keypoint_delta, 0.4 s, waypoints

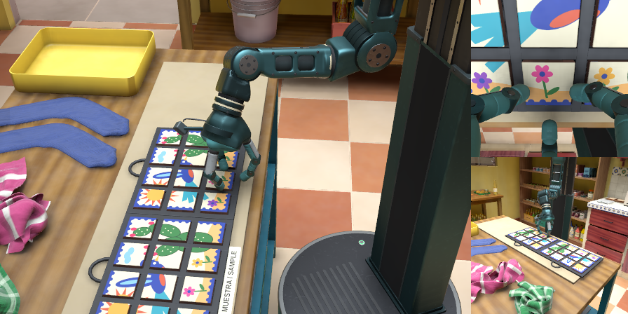R -39 840 952, 4 100 -1, 60 -2 80, 47, tips 0 -33 152, 29 17 152, -24 14 151. Base. Camera 879, -2 64 77, 100 3 0

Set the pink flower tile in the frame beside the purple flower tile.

R501498500486500484509500515t500492500i506504500m488507501 B500500500
